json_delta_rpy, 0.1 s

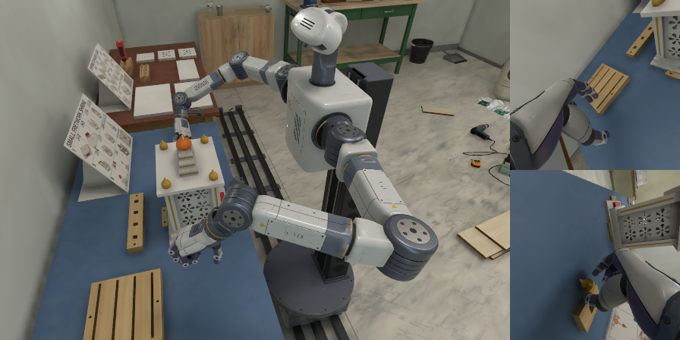R 529 -417 30, 50 17 -85, -32 95 0, 21, tips 15 22 124, 16 73 125, 6 44 74, -10 40 66, -22 39 59. L 499 380 248, 0 0 -100, -94 34 0, 67, tips 15 -6 124, 24 -88 126, 6 -88 125, -10 -40 66, -21 -39 60. Base. Camera 477 873 895, -18 -76 -63, -97 24 -1

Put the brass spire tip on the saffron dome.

{"right": {"position": {"x": 1.5, "y": 0.5, "z": -2.8}, "grip": 0.08, "thumb": {"thumb_x": 0.0, "thumb_y": 2.8, "thumb_z": -0.1}, "index": {"index_x": 0.0, "index_y": -3.2, "index_z": -0.2}}, "left": {"grip": 0.70}}
